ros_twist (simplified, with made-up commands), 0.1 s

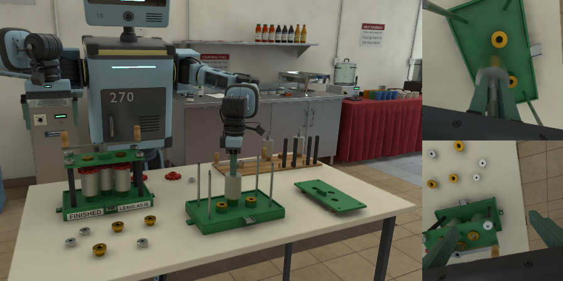R 442 -303 327, 0 0 -100, -1 -100 0, 110. L 557 218 154, 0 1 -100, 86 -51 0, 16. Base. Camera 1473 -272 540, -88 39 -27, 40 91 1

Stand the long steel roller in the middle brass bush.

right_twist: {linear: {x: 0.000, y: 0.000, z: 0.000}, angular: {x: 0.00, y: 0.00, z: 0.00}}
right_gripper: {position: 0.110}
left_twist: {linear: {x: 0.000, y: -0.007, z: -0.009}, angular: {x: 0.00, y: 0.00, z: 0.00}}
left_gripper: {position: 0.000}
cmd_vel: {linear: {x: 0.000, y: 0.000}, angular: {z: 0.00}}
